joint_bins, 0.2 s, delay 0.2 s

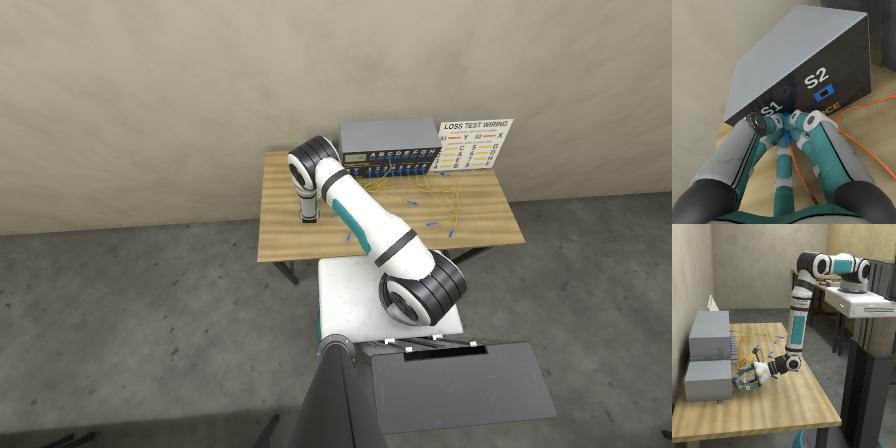R joints -35 77 96 -142 65 -5, 658 255 53, 94 -1 -33, -33 0 -94, 7, tips 0 -10 148, 10 -2 145, 7 9 148, -7 11 149, -7 -2 144. Torso joints 867. Base. Camera 3 185 950, 41 -3 -91, -8 -100 0

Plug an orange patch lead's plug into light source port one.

128 128 128 128 128 128 15 128 119 129 141 125 133 136 140 135 123 135 131 116 125 133 128 128 128 128
